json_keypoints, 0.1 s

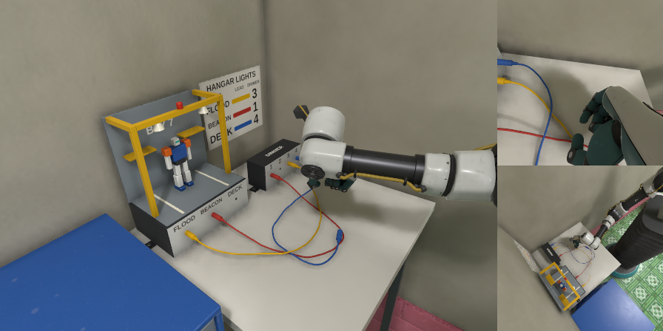R 389 -533 67, 37 -9 -93, -69 -69 -21, 8, tips 18 31 106, 18 63 108, 6 43 74, -10 40 66, -21 39 59. Base. Camera 326 123 497, 31 -82 -48, -94 -32 -7
{"arm": {"points": [345.2, -522.2, 178.1, 398.5, -523.1, 69.7, 379.5, -542.2, 64.0], "thumb": [17.8, 30.6, 106.3], "index": [17.6, 63.4, 108.0], "middle": [6.2, 43.0, 73.9], "ring": [-9.8, 39.9, 65.9], "little": [-21.4, 38.7, 59.2]}, "base": [0.0, 0.0, 0.000]}

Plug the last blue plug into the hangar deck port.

{"arm": {"points": [316.6, -464.5, 165.3, 373.0, -469.6, 58.6, 351.5, -485.9, 51.7], "thumb": [17.8, 30.5, 106.3], "index": [17.4, 63.0, 107.8], "middle": [6.2, 43.2, 74.1], "ring": [-9.8, 39.9, 66.0], "little": [-21.2, 38.6, 59.2]}, "base": [-0.1, 0.0, -0.001]}
